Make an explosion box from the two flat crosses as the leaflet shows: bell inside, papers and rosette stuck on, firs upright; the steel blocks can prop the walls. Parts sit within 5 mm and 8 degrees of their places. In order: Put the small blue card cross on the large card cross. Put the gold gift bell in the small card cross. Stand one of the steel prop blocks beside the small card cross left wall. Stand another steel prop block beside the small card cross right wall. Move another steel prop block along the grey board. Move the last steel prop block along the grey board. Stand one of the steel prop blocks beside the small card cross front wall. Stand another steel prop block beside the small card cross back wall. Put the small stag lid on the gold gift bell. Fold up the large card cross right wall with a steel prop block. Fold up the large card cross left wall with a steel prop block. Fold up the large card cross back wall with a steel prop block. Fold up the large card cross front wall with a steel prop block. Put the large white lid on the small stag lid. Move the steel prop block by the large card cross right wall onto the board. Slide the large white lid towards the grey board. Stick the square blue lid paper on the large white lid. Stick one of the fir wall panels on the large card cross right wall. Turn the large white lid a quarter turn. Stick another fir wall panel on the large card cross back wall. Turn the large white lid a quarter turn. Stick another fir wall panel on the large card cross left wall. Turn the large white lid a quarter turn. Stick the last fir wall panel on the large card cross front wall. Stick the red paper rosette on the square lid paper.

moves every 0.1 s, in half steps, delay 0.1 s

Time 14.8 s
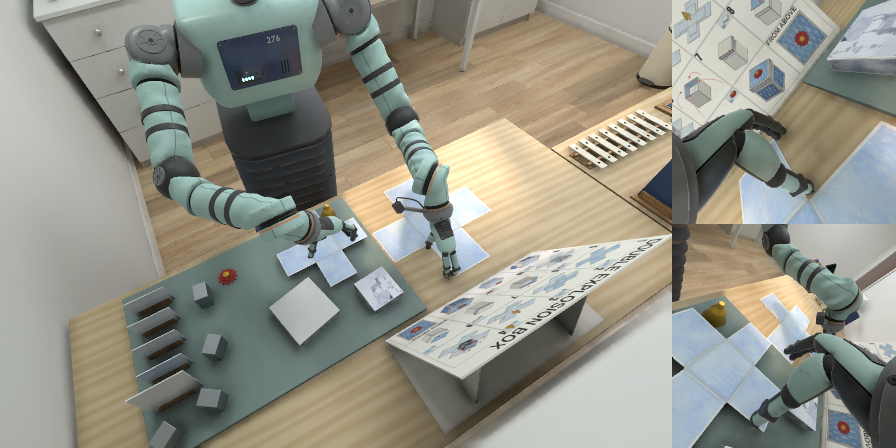C553 R485660356500600500588500548081t513490603i518589604m503590605e405627381 L547681356501600499462502592070t513502605i518419606m503419605e534653451

R498534501 L528498513500496500500
R500550502 L537496519500486500500t499500500
R500556502499500498500 L542496522500476500500
R498550501 L542496522498472500500t499499500
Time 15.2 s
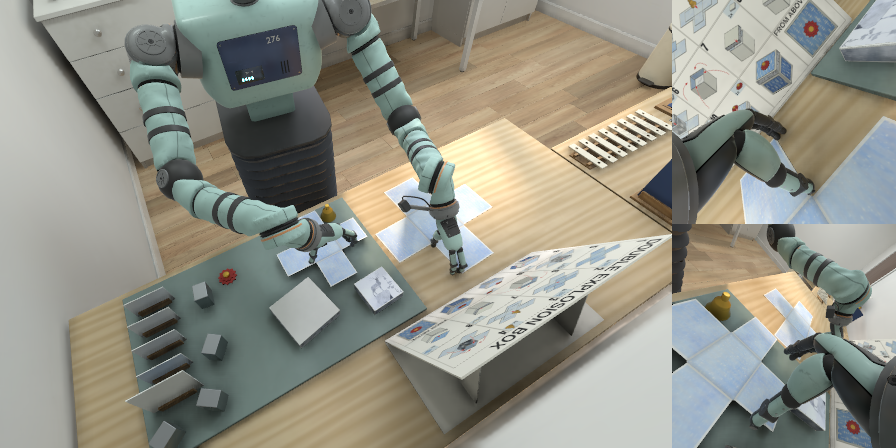C553 R485667356500600500588500548081t513490603i518589604m503590605e406630382 L552681358501600499457501590070t513502605i518419606m504419605e536653452

R498540501 L544496524498472500500
R497530503 L543496526500472498500
R497518503 L541496528500472498500e507498506
R498508501 L538496531500472500500
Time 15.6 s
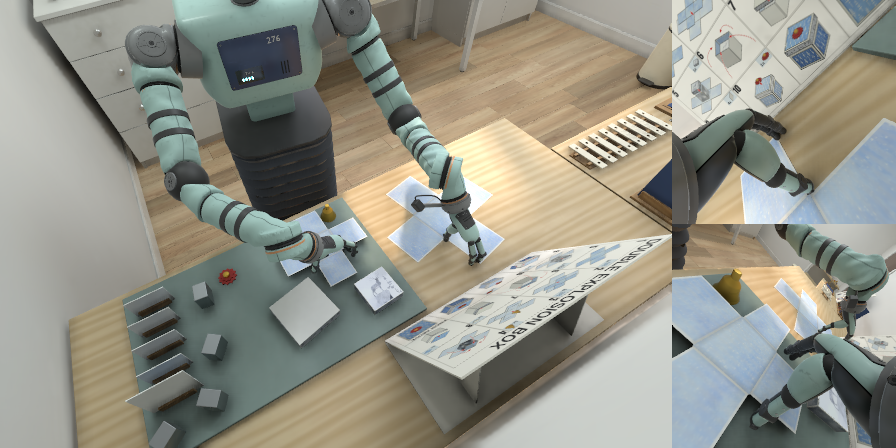C553 R485677356501600500587499548081t513490603i518589604m503590605e407634385 L562681363501600498439502579070t513502605i518419606m504419605e536654455

L537498535500472500500
L535498537500472498500
L533496536500472498500t500501500
L530496538500472498500
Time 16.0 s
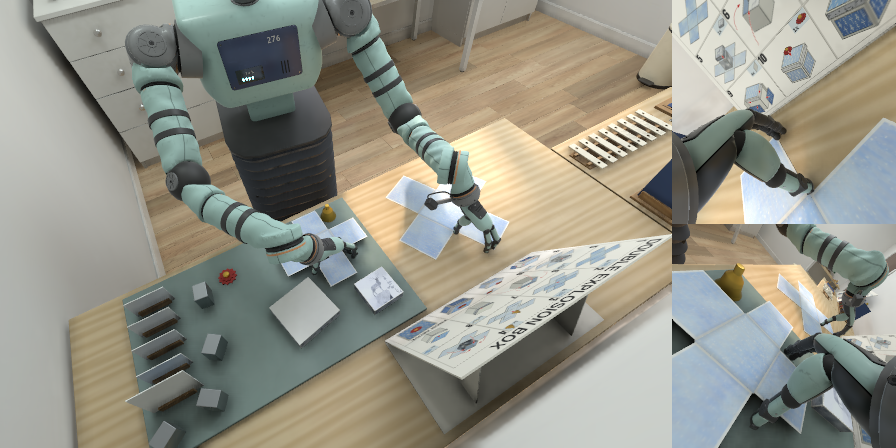C553 R485678356501600500588499548081t513490603i518589604m503590605e407634385 L571681370501600499423502564070t513502605i518419606m504419605e536655457

L529496542500472498500
L527496543500472500500
L525496543500472500500
L521496536502476499500t500499500
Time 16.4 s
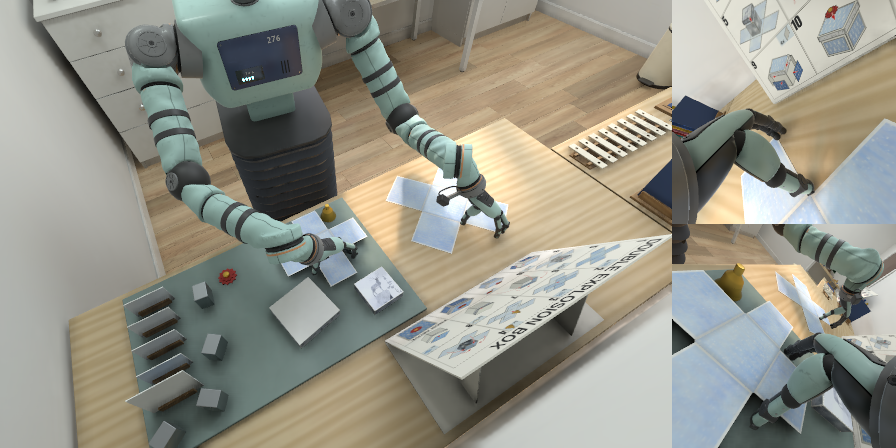C553 R485678356501600500588499548081t513490603i518589604m503590605e407634385 L578681379501600499411502546071t513503605i518419606m504419605e535657460

L514496528502482499500
L505486513500490500500
L498470501
L497452497e504490482
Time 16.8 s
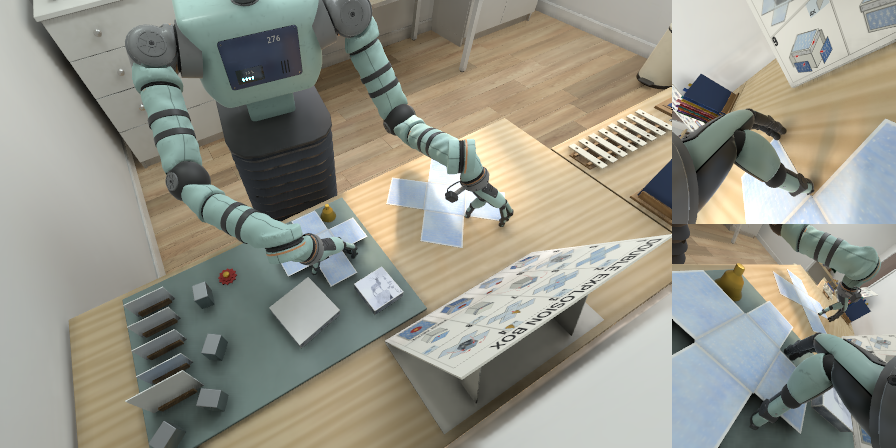C553 R485678356501600500588500548081t513490603i518589604m503590605e407634385 L582680385501600499406502534070t513502605i518419606m504419605e534658461

L496438499e505486477
L496426501e501484469
L498422500e498482463
L498438500e499484467
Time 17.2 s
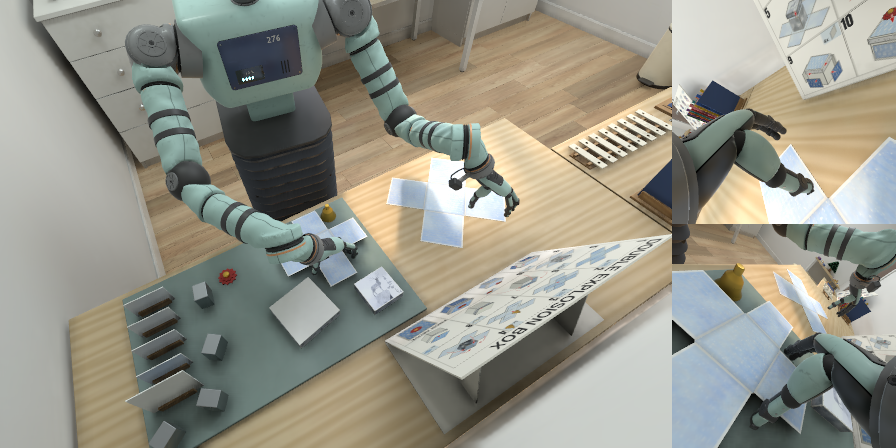C553 R485678356501600500588500548081t513490603i518589604m503590605e407634385 L581668384502600499406502534070t513502605i518419606m504419605e534656456

L498458501
L498478501
hold
L498496501
